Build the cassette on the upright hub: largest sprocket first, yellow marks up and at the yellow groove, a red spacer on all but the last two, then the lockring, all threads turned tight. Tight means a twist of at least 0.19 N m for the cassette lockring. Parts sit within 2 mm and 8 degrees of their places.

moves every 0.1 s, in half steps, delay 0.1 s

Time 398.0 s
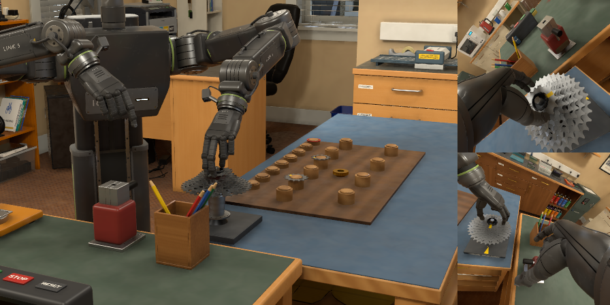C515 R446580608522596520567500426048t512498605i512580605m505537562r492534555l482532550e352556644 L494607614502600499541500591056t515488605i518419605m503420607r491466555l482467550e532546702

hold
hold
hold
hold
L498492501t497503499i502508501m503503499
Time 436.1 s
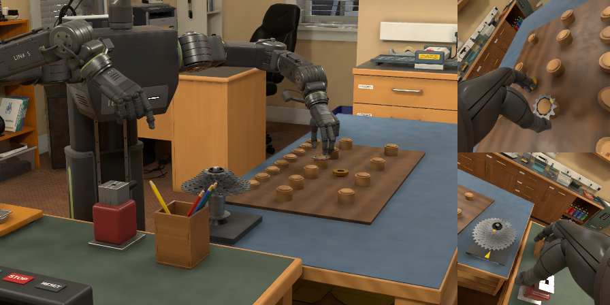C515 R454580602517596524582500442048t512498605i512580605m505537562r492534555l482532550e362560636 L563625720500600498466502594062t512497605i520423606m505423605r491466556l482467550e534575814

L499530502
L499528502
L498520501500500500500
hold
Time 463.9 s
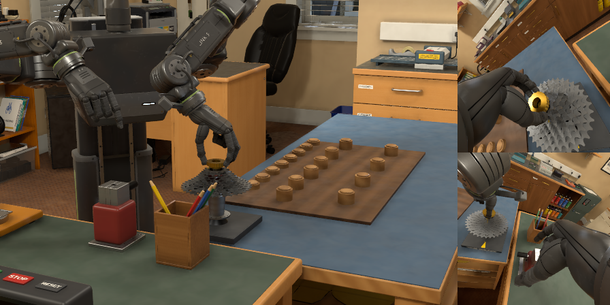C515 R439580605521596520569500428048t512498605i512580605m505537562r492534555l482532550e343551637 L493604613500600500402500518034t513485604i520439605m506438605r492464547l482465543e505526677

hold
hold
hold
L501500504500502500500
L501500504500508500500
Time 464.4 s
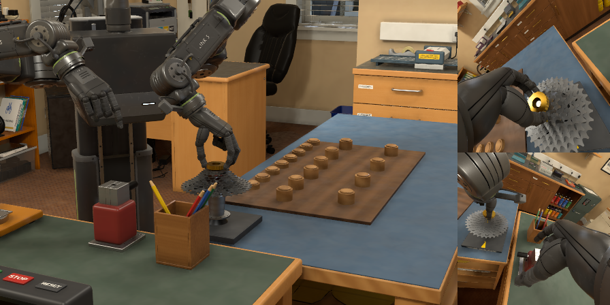C515 R439580605521596520569500428048t512498605i512580605m505537562r492534555l482532550e343551637 L493605613500600500402500518034t513485604i520439605m506438605r492464547l482465543e505527676

L501500504500542500500
L501500504500580500500
L501500504500610500500e589502547
L501500504500626500500e620528555
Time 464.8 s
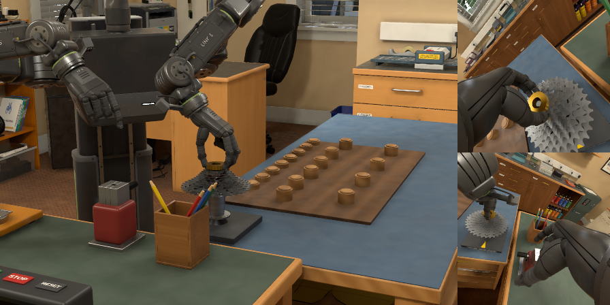C515 R439580605522595520569500428048t512498605i512580605m505537562r492534555l482532550e343551637 L493605613500600500413500549034t514485604i520439605m505438605r492464547l482465543e511525680

L501500504500632500500e633552561
L501500504498634501500t499489499i499507499m500507498
L501500504498634501500
L501500504498634501500
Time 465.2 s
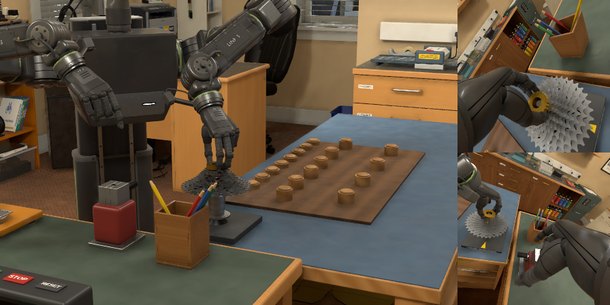C515 R439580605521596520569500428048t512498605i512580605m505537562r492534555l482532550e343551637 L493605613500600501459499591034t514485604i520438605m505438605r492464547l482465543e526530687

L501500504498634499500
L501500502498634501500e560576531
L503500503496632501500
L503500503495632503500
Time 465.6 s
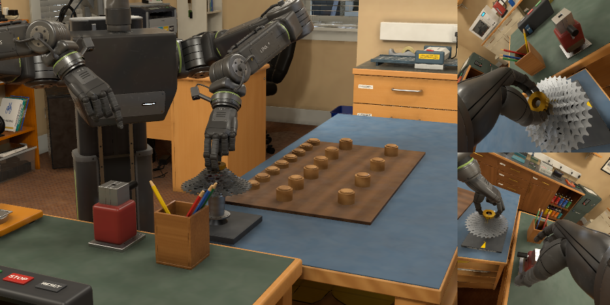C515 R439580605521596520569500428048t512498605i512580605m505537562r492534555l482532550e343551637 L493605613501600502531498595034t513484605i520438605m505438605r492464547l482465543e538538695

L503500503497634503500
L503500503499636504500
L503500503498636506500e461570431
L501500502500630506500t498490498
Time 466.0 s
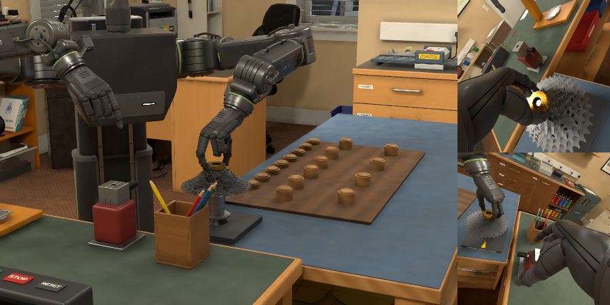C515 R439580605521596520569500428048t512498605i512580605m505537562r492534555l482532550e343551637 L493605613503600500586497552034t514484605i520438606m506438605r492464547l482465543e542554693

L501500504500596506500
hold
hold
hold
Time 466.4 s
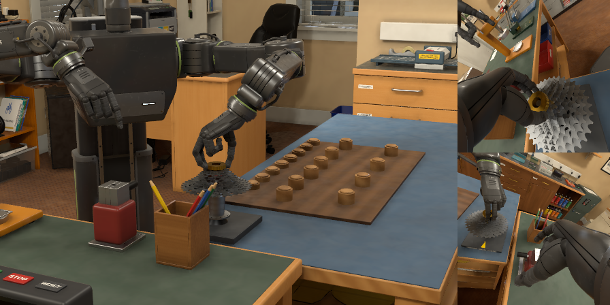C515 R439580605521596520569500428048t512498605i512580605m505537562r492534555l482532550e343551637 L493605613500600500600500505034t513484605i520438606m506438605r492464547l482465543e535560684

L501500502500504500500
hold
hold
hold
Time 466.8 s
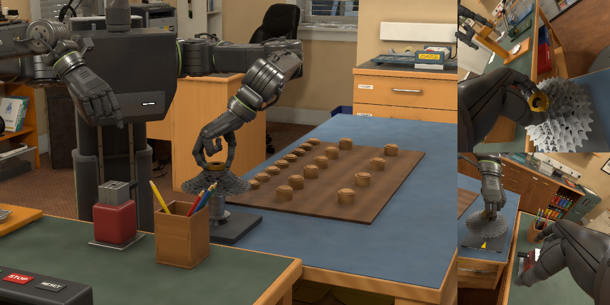C515 R439580605521596520569500428048t512498605i512580605m505537562r492534555l482532550e343551637 L493605613500600500600500503034t513485605i520438606m506438605r492464547l482465543e534560683

L501496502t499492499i499506499m500505499
L501494502500492500500t500497500i500502500m500502500e501490502
L501494502500458500500t500501500i500499500m500499500e524482527
L503496503500420500500t500501500i500499500m500499500
L503496503500390500500t500502500i500498500m500498500
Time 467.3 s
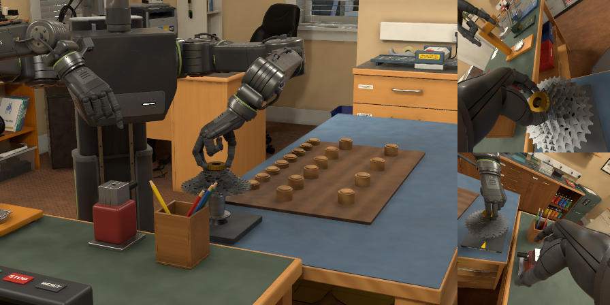C515 R439580605521596520569500428048t512498605i512580605m505537562r492534555l482532550e343551637 L493605613501600500598499520037t513486605i521436606m506436605r492464547l482465543e537558686

L501496504498374501500t500503500i500498500m500498500e540438565
L499496504497370503500t500506500i499495500m500495500r500500501l500500501
L497496503496368505500i499494500m500495500r500502503
L496496505496370505500t500503500i499495500m500497500r500501505l500502504
